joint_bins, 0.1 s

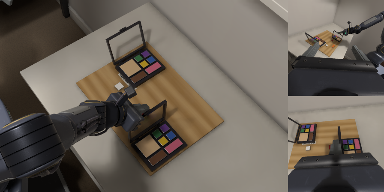R joints 13 30 15 123 28 -25 127, 543 -183 144, 76 11 -64, 15 -99 0, 0. L joints 31 0 -12 119 57 82 65, 364 252 321, 47 -84 -26, -80 -53 27, 110. Torso joints 519. Base. Camera 259 -639 1110, 27 44 -86, 87 -49 3

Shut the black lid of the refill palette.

141 128 132 124 117 135 130 0 128 128 128 128 128 128 128 255 128 128 128 128
